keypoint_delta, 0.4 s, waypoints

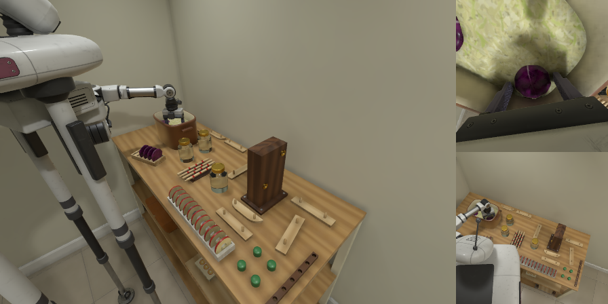R -334 537 1156, 0 100 0, 100 0 -7, 83. Base. Camera 1456, -2 53 85, 100 4 0

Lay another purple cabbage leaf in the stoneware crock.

R500491500496499501505499500 B500500500
